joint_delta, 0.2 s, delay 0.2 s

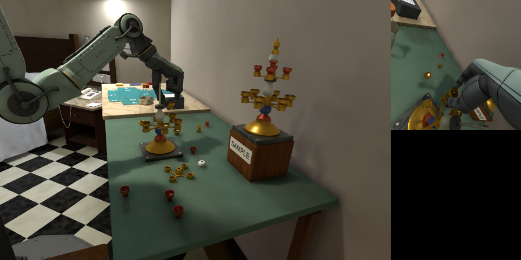R joints -41 3 124 -16 -91 -2, 471 270 168, 14 -21 -97, 84 55 0, 13, tips 20 34 148, 20 79 150, 8 54 76, -14 52 68. Torso joints 584. Base. Camera 493 -496 366, 9 93 -37, 100 -8 5

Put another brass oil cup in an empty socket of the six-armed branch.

R431443516444514587487t501508499i501491498m500499501r500500500 B500500500
